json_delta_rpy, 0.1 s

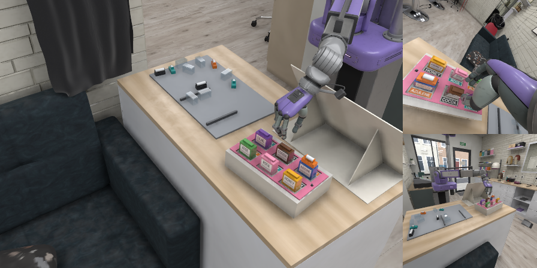R 684 335 1055, 0 1 -100, 99 -12 0, 31, tips 15 24 122, 23 70 123, 7 71 123, -8 31 78, -18 32 70. Base. Camera 1453 959 1869, -44 -61 -65, -82 58 1

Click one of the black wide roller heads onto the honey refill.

{"arm": {"position": {"x": 1.0, "y": -23.3, "z": -2.7}, "rotation": {"roll": 0.2, "pitch": 0.0, "yaw": -3.1}}}
